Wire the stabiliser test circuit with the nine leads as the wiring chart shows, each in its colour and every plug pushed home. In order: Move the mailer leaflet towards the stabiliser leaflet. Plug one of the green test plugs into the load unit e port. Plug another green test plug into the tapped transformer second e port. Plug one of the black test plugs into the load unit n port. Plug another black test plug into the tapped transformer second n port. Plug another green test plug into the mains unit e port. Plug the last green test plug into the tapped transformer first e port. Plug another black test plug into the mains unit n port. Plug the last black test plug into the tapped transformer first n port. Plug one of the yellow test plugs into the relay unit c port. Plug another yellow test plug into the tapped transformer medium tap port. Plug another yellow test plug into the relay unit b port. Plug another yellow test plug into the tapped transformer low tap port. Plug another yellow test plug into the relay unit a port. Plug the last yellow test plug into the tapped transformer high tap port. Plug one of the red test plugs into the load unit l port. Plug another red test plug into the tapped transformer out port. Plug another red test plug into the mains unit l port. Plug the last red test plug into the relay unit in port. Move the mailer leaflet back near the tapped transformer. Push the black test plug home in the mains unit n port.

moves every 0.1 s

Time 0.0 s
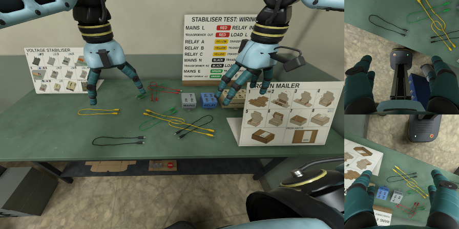C545 R549553325500600500408500461112t519434631i519566631m481566631r481434631e601506269 L461553324500600500592500539112t519566631i519434631m481434631r481566631e423512259 E478545

R499499498 L499499498
R499497498 L499497498
R499490498e499491501 L499490498e501492501
R500480499e499482501 L500481498e501483501
R500471499e499474501 L500472498e502475501
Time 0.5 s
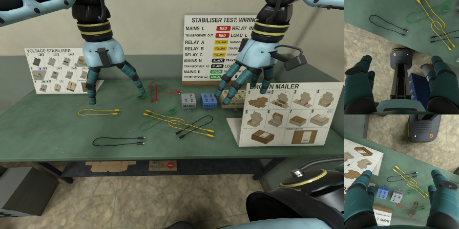C545 R549552325500600500408500461112t519434631i519566631m481566631r481434631e601506269 L461552324500600500592500539112t519566631i519434631m481434631r481566631e423512258 E478545

R500467498e498470501 L500467498e503472501
R499468498e499470501 L499468498e502472501
R499469498e499470501 L499469499e501472501
R499472498e500471501 L499473499e500472501
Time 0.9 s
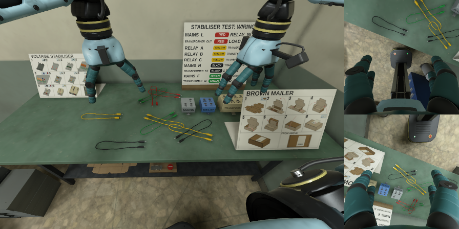C545 R549551325500600500408500461112t519434631i519566631m481566631r481434631e600506269 L461551324500600500592500539112t519566631i519434631m481434631r481566631e423512259 E478545

R499478499e501474502 L499479499e498474501
L499487498
hold
hold
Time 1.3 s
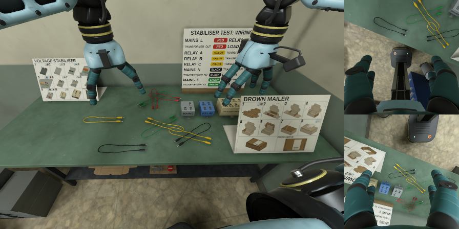C545 R549553325500600500408500461112t519434631i519566631m481566631r481434631e601507269 L461553324500600500592500539112t519566631i519434631m481434631r481566631e423512259 E478545

hold
L500499498
hold
hold
R500499498
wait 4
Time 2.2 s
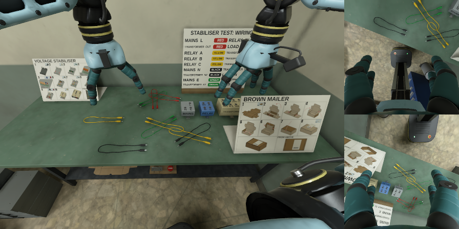C545 R549553325500600500408500461112t519434631i519566631m481566631r481434631e601507269 L461553324500600500592500539112t519566631i519434631m481434631r481566631e423512259 E478545

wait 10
Rt500502500i500498500m500498500r500502500 Lt500498500i500502500m500502500r500497500
R499500498t500512500i500488500m500488500r500512500 L498500499t500488500i500512500m500512500r500488500
Lt500488500r500488500
Rt500511500i500489500m500489500r500511500 Lt500489500i500511500m500511500r500489500
R499499498t500511499i500490499m500490499r500510499 Lt500489500i500511500m500511500r500489500
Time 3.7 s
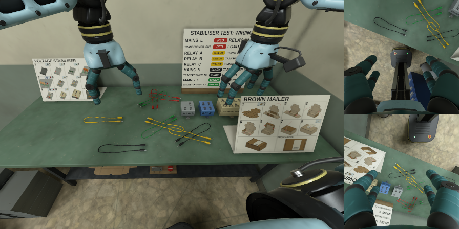C545 R549553325500600500408500461093t519446631i519555632m481555632r481445632e601507269 L460553324500600500592500539093t519554631i519445631m481445631r481555631e423512259 E478545

Rt500511498i500489500m500489500r500511500 Lt500489498i500511500m500511500r500489499
Rt500511493i500489495m500489495r500511495 Lt500489494i500511496m500511496r500489495
Rt500515485i500488488m500488488r500512488 Lt500487486i500511489m500511489r500489488
Rt500515483i500485483m500485483r500515483 Lt500485483i500514484m500514484r500483482
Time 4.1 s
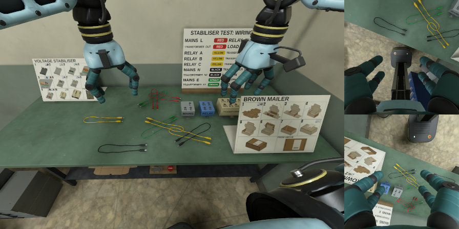C545 R549553325500600500408500461065t519461625i519542628m481542628r481458628e601507269 L460553324500600500592500539066t519540626i519458628m481458628r481542628e423512259 E478545

Rt500513486i500486484m500486484r500514484 Lt500487486i500515484m500515484r500486485
R499499498t500509491i500488488m500488488r500512488 L499499497t500490490i500512487m500512487r500488488
R499499497t500503497i500492492m500492492r500508492 L499499496t500497496i500509491m500509491r500492492
Rt500502498i500497497m500497497r500503497 Lt500498497i500503496m500503496r500497496
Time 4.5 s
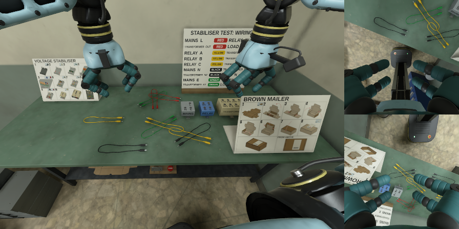C545 R549553325500600500408500461038t519474611i519528613m481528613r481472613e601507269 L460553324500600500592500539038t519526611i519472613m481472613r481528613e422512258 E478545

R499499497t500501499i500498498m500498498r500502498 Lt500498499i500502498m500502498r500498498
Rt500502499i500498499m500498499r500502499 Lt500498499i500502499m500502499r500498499
R499499498t500506496i500490495m500490495r500510495 Lt500494497i500509496m500509496r500491496
Rt500502499i500497499m500497499r500503499 Lt500498499i500503499m500503499r500497499
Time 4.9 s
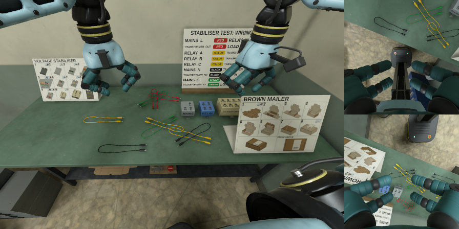C545 R548553324500600500408500461027t519478608i519521608m481521608r481479608e601507269 L460553324500600500592500539028t519522608i519478609m481478609r481521608e422512258 E478545

Rt500499500i500501500m500501500r500499500 Lt500501500i500500499m500500499r500501500
L500500498
L504501499501500497500
L511502500501500492500
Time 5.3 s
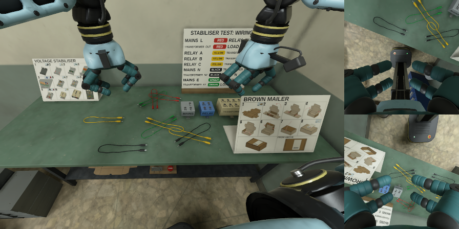C545 R548553324500600500408500461032t519476609i519524609m481524609r481476609e601507269 L461553324500600500592500539031t519524609i519477609m481477609r481523609e422512258 E478545

L520503501502499484500e492504500
L530502501503498477500e488505499
L541499502503496469500e484507498
L550493502503493461500e480511498
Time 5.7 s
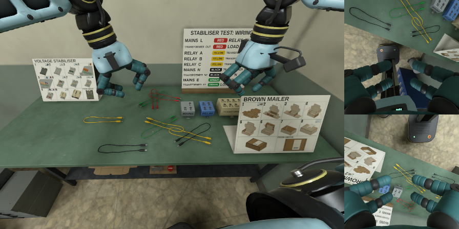C545 R548553324500600500408500461032t519476609i519524609m481524609r481476609e601507269 L472554325526597503588475541032t519524609i519476609m481476609r481524609e419513258 E478545

L556482503502490453500e476514497
L557469505500485446500e472516495
L552453509497479440500e469519494
L541439514493473435500e466521492
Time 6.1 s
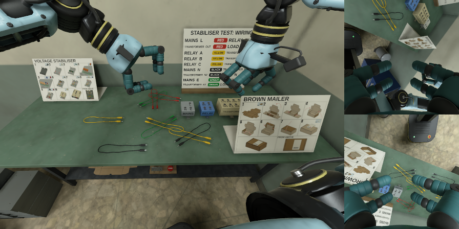C545 R548553324500600500408500461032t519476609i519524609m481524609r481476609e601507269 L491544327572568512554434552032t519524609i519476609m481476609r481524609e412517257 E478545

L522428522487466431500e464524490
L498423531481460430500e463527488
L470429540474455430500e462530485
L443445548467451431500e463531482
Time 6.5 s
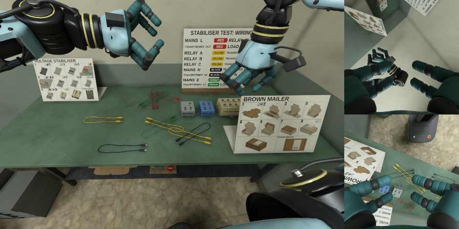C545 R548553324500600500408500461032t519476609i519524609m481524609r481476609e601507269 L492519338591510541474436572032t519524609i519476609m481476609r481524609e401524253 E478545

L418471550459448434500
L400505546452446438500e465533476
L388536537448445445500e468531474
L382561521447444455500e471527472
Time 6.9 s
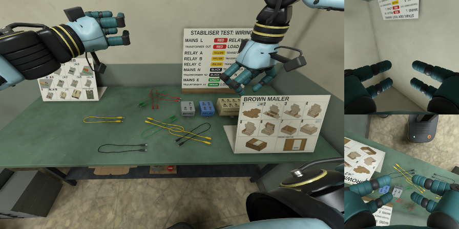C545 R548553324500600500408500461032t519476609i519524609m481524609r481476609e601507269 L461518354551492586415509551032t519524609i519476609m481476609r481524609e390533246 E478545

L383580501446445464500e475522471
L389593477444447472500e478517469
L394594456444449479500e482513470
L399586438445453485500e485510471
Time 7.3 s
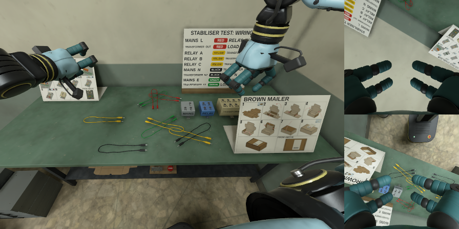C545 R549553324500600500408500461032t519476609i519524609m481524609r481476609e601507269 L428543351507531595412547491032t519524609i519476609m481476609r481524609e383539236 E478545

L409576424446458490500e487508472
L420563414447463491500e489508474
L429550410448468489500e492506478
L438536410450473485500e493509480
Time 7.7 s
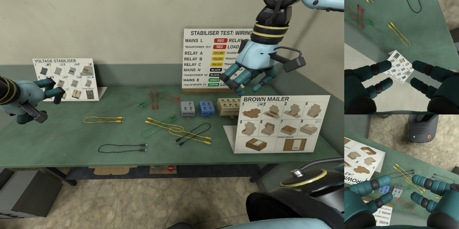C545 R548553324500600500408500461032t519476609i519524609m481524609r481476609e601507269 L401566326480577561434535433032t519524609i519476609m481476609r481524609e379543226 E478545

L450524415455479483500e494509481
L462514422460485482500e496507486
L474506432467490483500e497505488
L482501444473493485500e498505492
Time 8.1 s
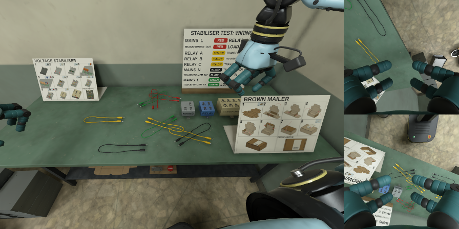C545 R548553324500600500408500461032t519476609i519524609m481524609r481476609e601507269 L387573298491598515455510411032t519524609i519476609m481476609r481524609e377545219 E478545

L489498457480496488500
L494498471486498492500
L497498483492499495500
hold
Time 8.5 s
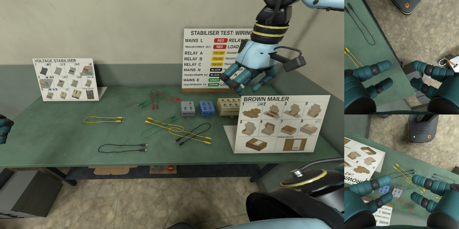C545 R548553324500600500408500461032t519476609i519524609m481524609r481476609e601507269 L385573289500600501458501409032t519524609i519476609m481476609r481524609e376546217 E478545

hold
hold
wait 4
L502499500
hold
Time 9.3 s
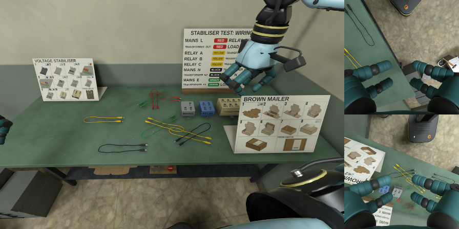C545 R548553324500600500408500461032t519476609i519524609m481524609r481476609e601507269 L384573288500600500458500409032t519524609i519476609m481476609r481524609e376546217 E478545

hold
L501500499
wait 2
R500500499
R497501499500500503500
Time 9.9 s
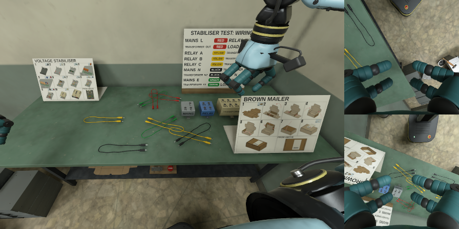C545 R548553324500600500408500461032t519476609i519524609m481524609r481476609e601507269 L385573288500600500458500409032t519524609i519476609m481476609r481524609e376546218 E478545

R490503499500499509500e503503500
R481505499499499517500e506507500
R470505499498498526500e510511500
R460502501498499535500e514516501
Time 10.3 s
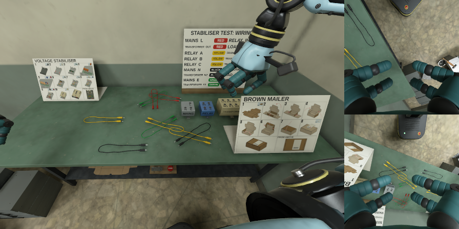C545 R541555324481598498410482460033t519476609i519524609m481524609r481476609e603508269 L385573288500600500458500409032t519524609i519476609m481476609r481524609e376546218 E478545

R450495503498501544500e517521501
R443484508498504552500e520527502
R441471514498509559500e521532503
R444458523497515565500e522538505
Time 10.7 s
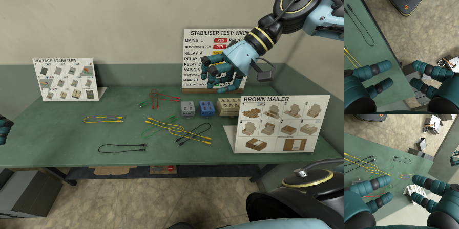C545 R522549327433574497431436465033t519476609i519524609m481524609r481476609e608515270 L385573288500600500458500409032t519524609i519476609m481476609r481524609e376546218 E478545

R454448535495523568500e522543507
R470444550491532567500e520546510
R488451564484540564500e517549513
R505471576476546557500e513551517
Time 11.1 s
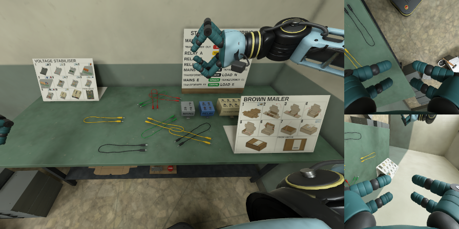C545 R511531343403513522484402489033t519476609i519524609m481524609r481476609e614528273 L385573288500600500458500409032t519524609i519476609m481476609r481524609e376546218 E478545

R516502581466549547500e508553522
R518536577458548535500e502552527
R507563561453543520500e496554535
R486576535454531503500e486555543
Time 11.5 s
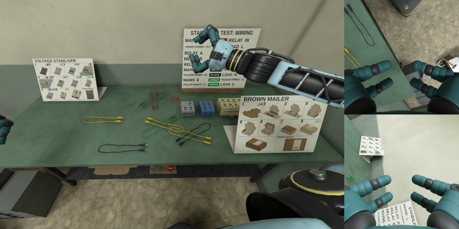C545 R516539368424498565527408529033t519476609i519524609m481524609r481476609e616544280 L385573288500600500458500409032t519524609i519476609m481476609r481524609e376546217 E478545

R462578505458514484500e475551552
R454574484466498466500e468537554
R470568479474487451500e464520550
R498560484481482442500e468504541
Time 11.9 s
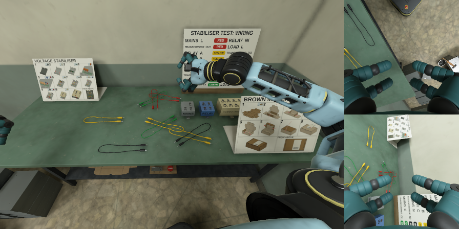C545 R506564367435546560497419559033t519476609i519524609m481524609r481476609e608557295 L385573288500600500458500409032t519524609i519476609m481476609r481524609e377546217 E478545

R525550489484478440500e473491533
R542537488484475442500e476483526 Le500501501
R549524484483472447500e479479522 Le501501502
R550510480481471453500e479477519
